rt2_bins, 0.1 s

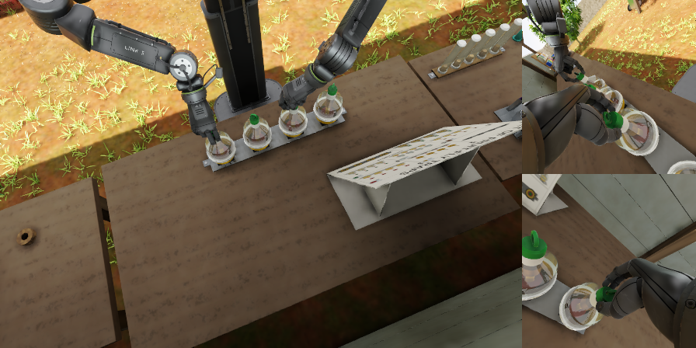R 505 -234 153, -1 0 -100, 100 -9 -1, 26, tips 13 20 104, 20 57 105, 6 59 105, -8 35 47, -18 35 43. L 505 14 154, 1 1 -100, 22 98 1, 25, tips 12 -19 104, 20 -58 105, 5 -57 106, -8 -35 47, -18 -35 43. Base. Camera 957 -201 841, -38 6 -92, 35 93 -8

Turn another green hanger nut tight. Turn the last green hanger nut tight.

0 128 128 128 128 128 158 147 128 127 128 128 128 128 128 128 128 128 128 129 128 128 129 128 128 128 128 128 150 145 128 129 128 128 127 128 128 127 128 128 128 129 128 129 130 128 128 128
